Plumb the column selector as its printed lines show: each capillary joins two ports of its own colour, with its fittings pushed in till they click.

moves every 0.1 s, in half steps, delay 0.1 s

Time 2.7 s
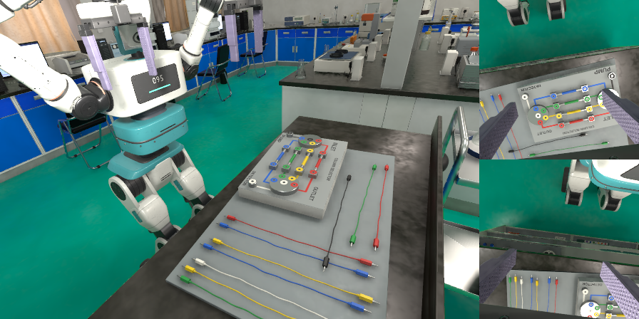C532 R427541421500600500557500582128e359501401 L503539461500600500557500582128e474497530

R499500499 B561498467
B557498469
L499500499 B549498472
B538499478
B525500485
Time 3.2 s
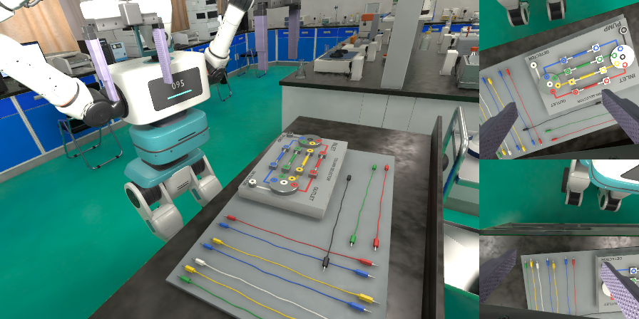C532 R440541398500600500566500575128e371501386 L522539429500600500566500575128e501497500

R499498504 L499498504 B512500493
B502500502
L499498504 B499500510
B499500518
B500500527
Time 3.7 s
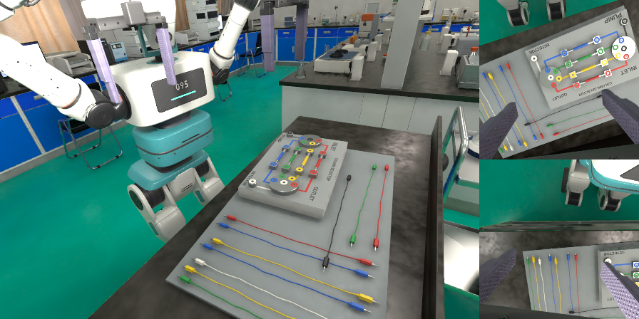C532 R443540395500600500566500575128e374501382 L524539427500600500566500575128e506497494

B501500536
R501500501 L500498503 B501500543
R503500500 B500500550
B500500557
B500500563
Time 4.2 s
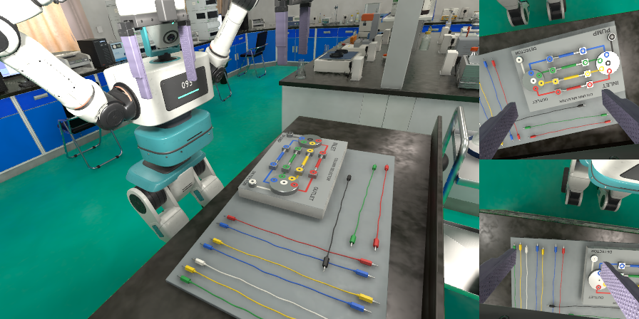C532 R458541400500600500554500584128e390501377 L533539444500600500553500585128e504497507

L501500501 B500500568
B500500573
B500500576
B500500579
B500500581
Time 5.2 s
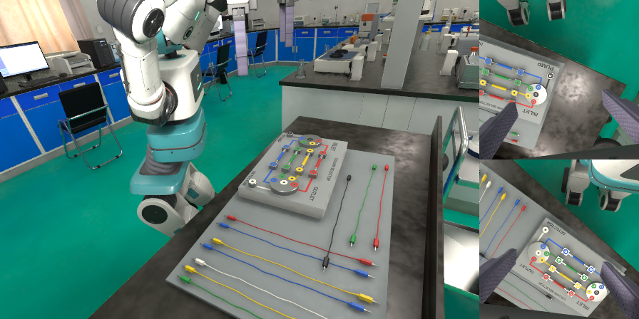C532 R498541435500600500498500600128e453501378 L537539513500600500498500600128e478497549

B500500572
B500500567
B500500561
B500500555
B500500549
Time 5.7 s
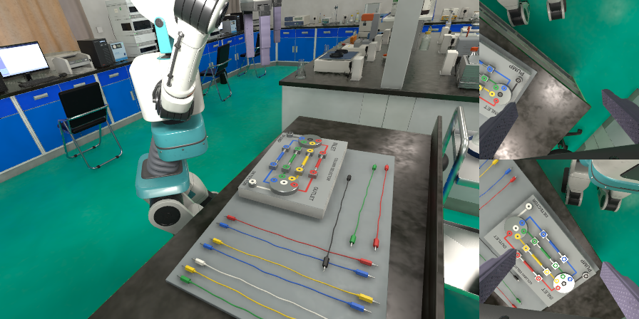C532 R509541459500600500471500596128e484501394 L524539544500600500471500596128e456497564

B500500541
B500500533
L501500499 B500500525
B500500517
R500500497 L500502497 B500500508
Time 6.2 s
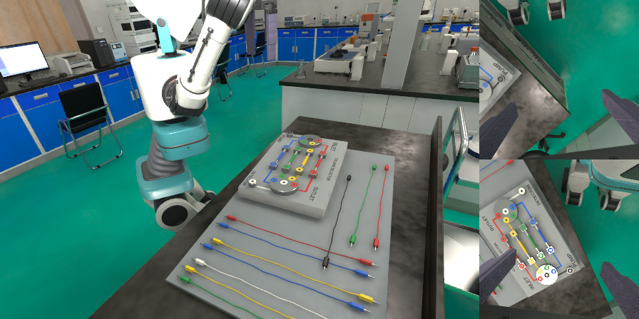C532 R511541469500600500460500592128e493501401 L517539556500600500460500592128e448497567

hold
hold
hold
hold
R526512508512528511460 L471512513e470496537
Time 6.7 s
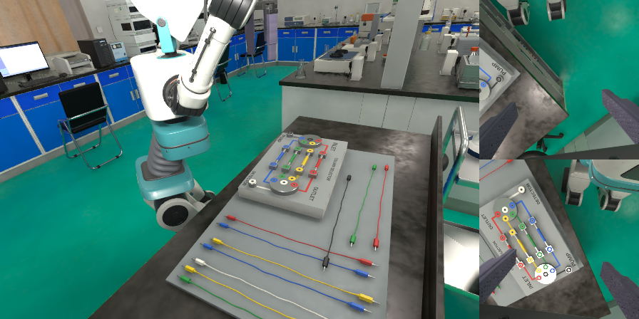C532 R511541469500600500459500591128e495501402 L516539556500600500459500591128e446497568

R553526515520558522460e538540481 L437526525e436492569
R564534514522570526460e542546479 L416534536e417500589
R564534509519570527500 L403540540e408512589
R561534506516570527500e529544478 L393542542e408528592
R561534503512570528460 L390542542e410538585
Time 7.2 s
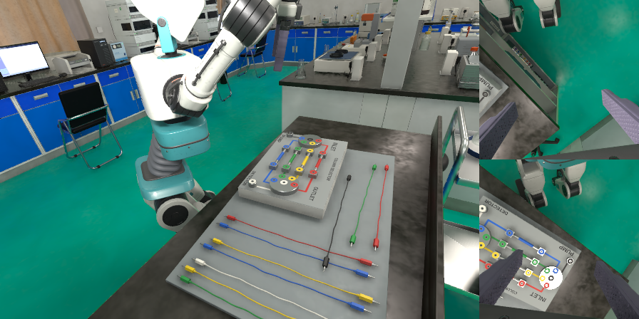C532 R526548472484597521515481597098e501509398 L497547564501600500459500591128e429497585

R564538500509570528460 L393544544e412548577
R564540497508570530460e518538484 L393544544e418562574
R561540495503570531460e521542484 L392544543e419576569
R561542492502570532460e514534486 L393544544e423586562
R559542490501570531473e514536486 L398540543e427588549
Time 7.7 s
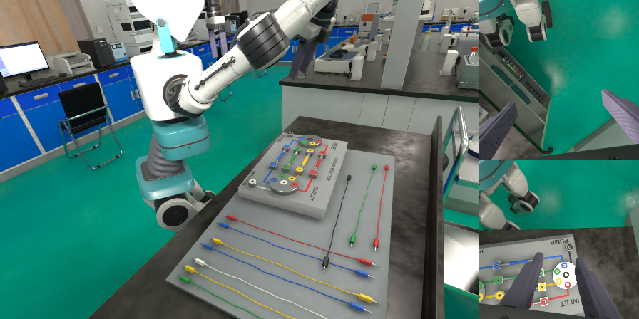C532 R543559472477589540576490564038e508520393 L467559576502600500459501591128e405512607

R559542488499570533500e514538486 L406536537e440588539
R559544485498568534500e512538487 L424530530
R558546483498568534500e511536488 L442524525
R556546482498568534500e507530490 L468512513
R553546479496568535500e507532490 L487504504
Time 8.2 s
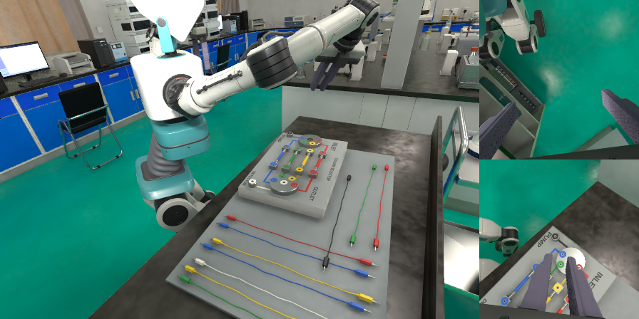C532 R558571468480582553598520505021e512530390 L447568584501600500459501591128e388534616

R553544479494568535500e506524494
R553544479494568535500e507522496
R551542479495568537500e508524497 L500500500
R550544476495568537500e507520498
R549542478496568535500
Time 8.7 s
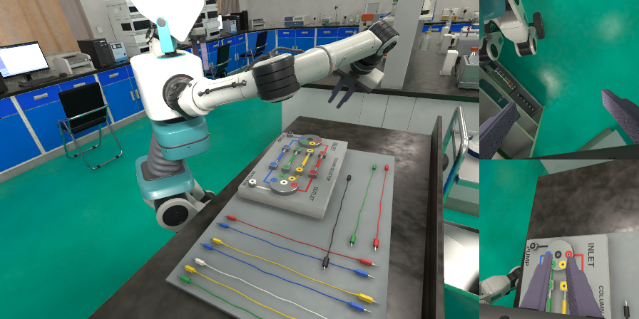C532 R573583462488580559569550447021e514537389 L446568584500600500459500591128e388535617

R549540478496568535500
R548540476496568538500
R548538476498568537500
R546538478498568537500e509522503
R546536478498566537500
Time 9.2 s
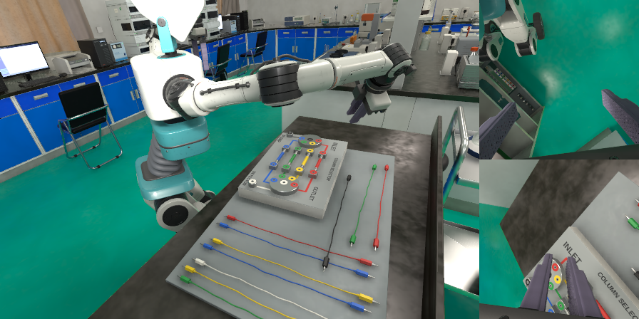C532 R586594456499579561503561421021e516540389 L447568584500600500459500591128e388535616

R546536478499568535500
R543532481502568535500
R542532479502568535500e507514507
R542532479502568535500
R542530482505568535500
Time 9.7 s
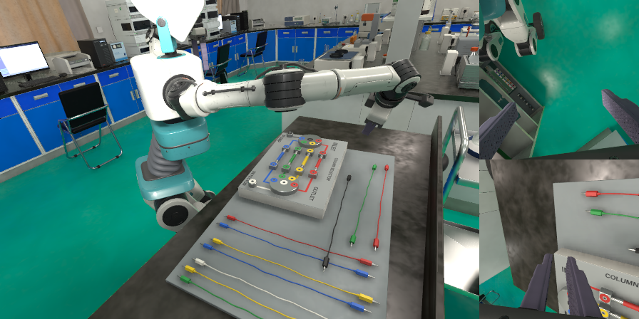C532 R598603450510580559437551441021e518545392 L446568584500600500459500591128e388535616

R541528484506570534500
R539528482508570535500e509512511
R539528482509568534500e512516514
R538528484510568532500
R537526485512570534500
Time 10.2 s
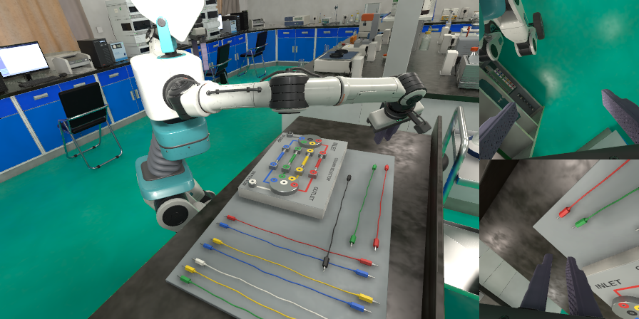C532 R609611445520581555403525498021e522548396 L446568584500600500459500591128e388535616

R535524484513570532500
R532524487513564529500
R521516490507540518500
R506504497503514506500
R500500500
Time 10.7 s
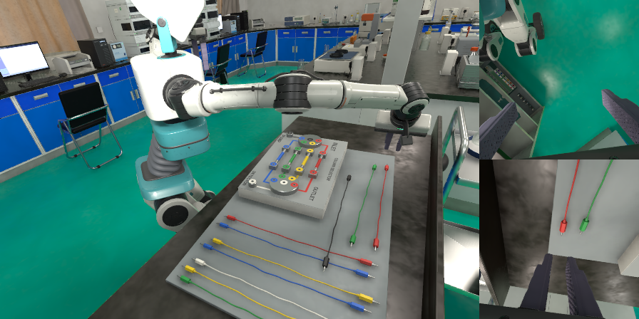C532 R617617442527582550412500548021e524550400 L447568584500600500459500591128e388535616

hold
R500506500
R500532500500500500500
R499560499500502500500
R499570499
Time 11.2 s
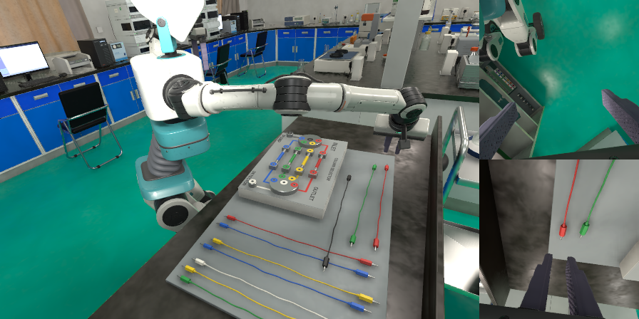C532 R616621442528582550412500548021e524551400 L446568584500600500459500591128e388535616

R499564499500502500500
R499550499
R499538499
R500526500
R500516500
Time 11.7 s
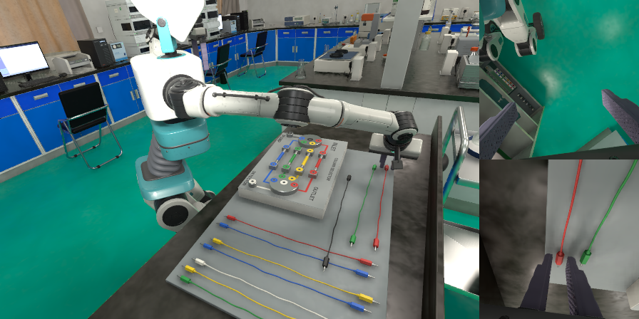C532 R616636442528582550413500549021e525559401 L446568584500600500459500591128e388535616

R500508500
hold
hold
R500502500500500500479
hold
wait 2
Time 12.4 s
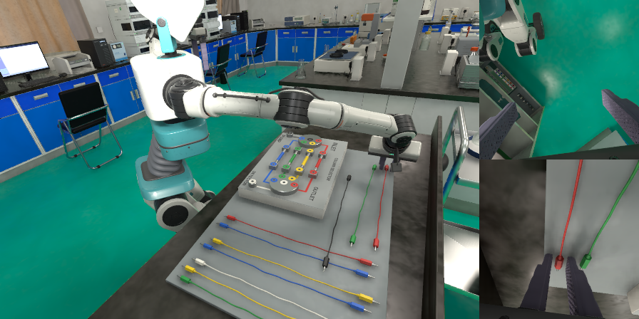C532 R616637442528582550413500549012e525560401 L446568584500600500459500591128e388535616

hold
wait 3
R493474502
R483444506496496501500
R466424512485484507500
R451422514472468515500e503456517
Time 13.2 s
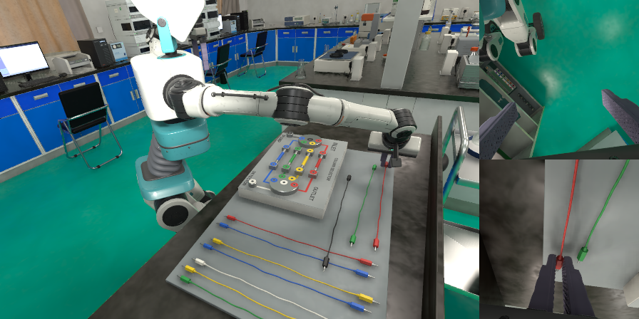C532 R614631442528582550412500548011e524555398 L447568584500600500459500591128e388535616

R445432511459456516500e516458544
R445444508452450515500e522456563
R445454517448446511500e518458565
R444460524445446505500e512456556
R443470531443446501500e504462545
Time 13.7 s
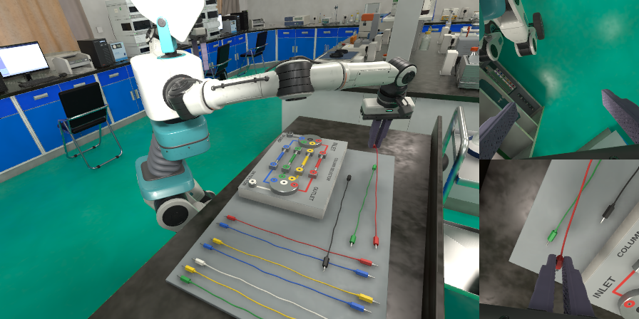C532 R600614446503598521401501510011e527543409 L447568584500600500459500591128e388535616

R441478538446446495500e501464537
R444486543449446490500e499466535
R447490546450448485500e499472535
R449494550452448478500e501474540
R450496552454446475500
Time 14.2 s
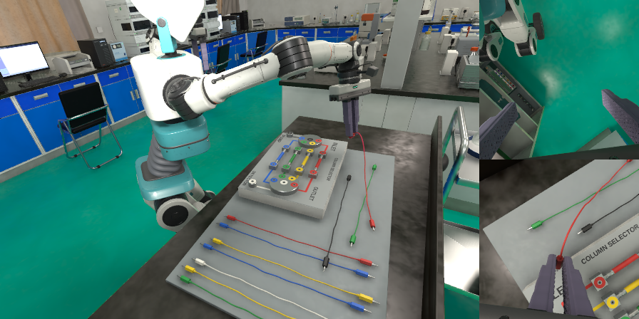C532 R584608457516594469410501455011e527532421 L446568584500600500459500591128e388535616

R450500552458448471500
R450502555463448467500
R447504558465450464500
R444504558470454465500
R454512550481468476500
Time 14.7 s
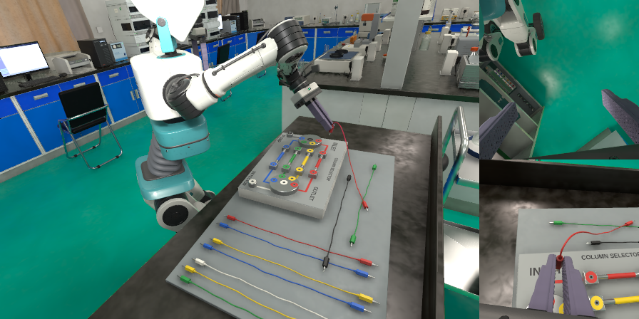C532 R571608471557570457439501421011e526526434 L446568584500600500459500591128e388535617

R471524536493484487500
R489534517
R503536503500498500500
R506524497
hold
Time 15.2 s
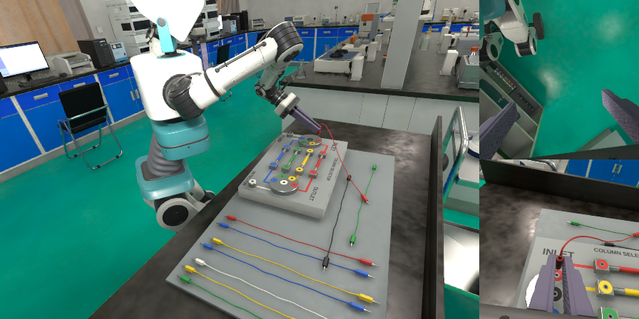C532 R565615479572558461453500412011e526529446 L446568584500600500459500591128e388535617

hold
hold
hold
R499506499
R496512499
R497514500
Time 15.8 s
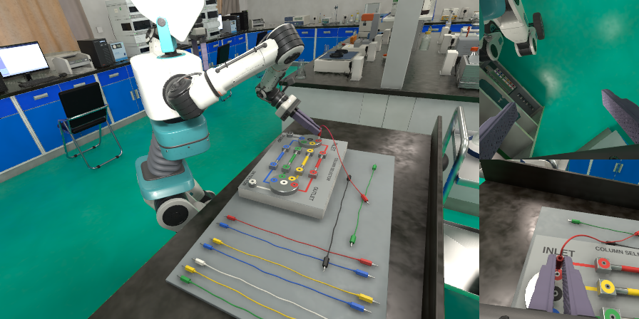C532 R565616478572558462453500412011e527530446 L446568584500600500459500591128e388535617

R500510500
R500508500
R500508500
hold
hold
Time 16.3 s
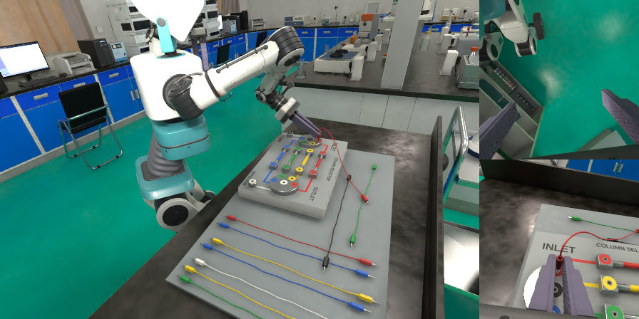C532 R565619478572558462453500412011e527532447 L446568584500600500459500591128e388535617

hold
R500510500e506514494
R500516500500500503500e510524490
R499520499e510526490
R499522499501500504500e508524491
